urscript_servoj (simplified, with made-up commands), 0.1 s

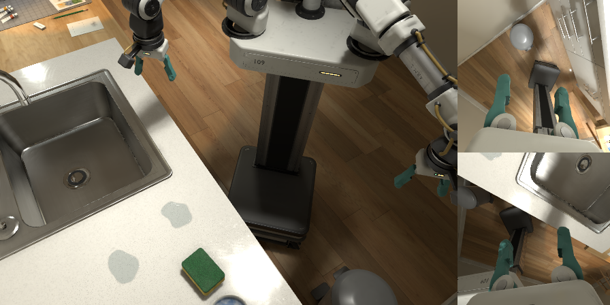R joints 35 3 3 123 0 54 -31, 336 -347 1196, 0 0 -100, 0 -100 0, 72. L joints -32 51 -68 93 -130 -71 134, 495 289 1164, 0 0 -100, 0 -100 0, 72. Torso joints 828. Camera 982 -21 1828, -58 -12 -81, -23 97 2
right: servoj([0.6086, 0.0486, 0.0582, 2.1520, -0.0034, 0.9405, -0.5490])
right: rq_move(0)
left: servoj([-0.5584, 0.8940, -1.1866, 1.6149, -2.2733, -1.2450, 2.3418])
left: rq_move(0)
set_torso([0.828])

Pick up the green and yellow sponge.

right: servoj([0.6082, 0.0487, 0.0586, 2.1514, -0.0037, 0.9421, -0.5479])
left: servoj([-0.5573, 0.8946, -1.1867, 1.6132, -2.2741, -1.2465, 2.3422])
